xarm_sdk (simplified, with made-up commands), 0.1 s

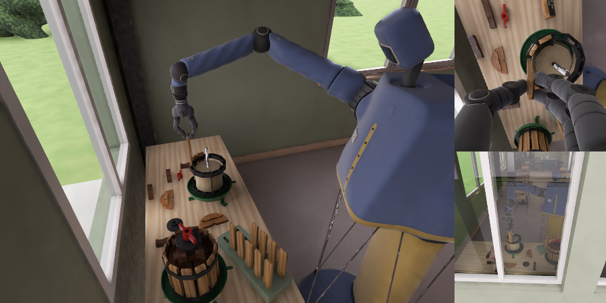R 922 -279 435, -4 0 -100, -98 -17 4, 6, tips 0 -14 176, 15 14 178, -15 14 177. Base. Camera 471 882 1095, 17 -83 -54, -98 -18 -4
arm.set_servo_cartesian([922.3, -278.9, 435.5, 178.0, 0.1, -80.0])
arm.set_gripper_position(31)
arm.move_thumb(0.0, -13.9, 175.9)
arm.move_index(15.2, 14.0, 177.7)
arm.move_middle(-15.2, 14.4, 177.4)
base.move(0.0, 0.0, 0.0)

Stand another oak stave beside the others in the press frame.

arm.set_servo_cartesian([922.4, -279.2, 392.2, 178.3, 0.6, -80.0])
arm.set_gripper_position(0)
arm.move_thumb(0.0, 11.1, 162.9)
arm.move_index(15.2, -7.2, 168.2)
arm.move_middle(-15.2, -6.5, 168.8)
base.move(0.0, 0.1, 0.0)
